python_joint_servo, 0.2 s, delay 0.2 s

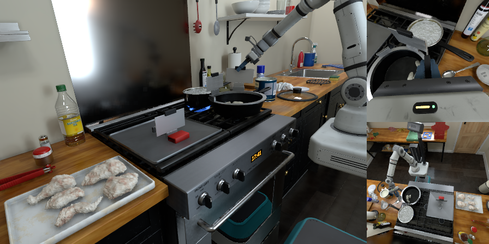R joints 18 15 109 60 37 -91, 647 -64 1151, 63 35 -69, 49 -87 0, 13. Torso joints 536. Base. Camera -60 1055 1331, 69 -64 -35, -70 -71 -7
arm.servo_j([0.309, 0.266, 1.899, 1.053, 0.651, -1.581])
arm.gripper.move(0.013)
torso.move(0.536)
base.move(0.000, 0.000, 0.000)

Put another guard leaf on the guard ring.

arm.servo_j([0.310, 0.267, 1.905, 1.062, 0.649, -1.594])
arm.gripper.move(0.000)
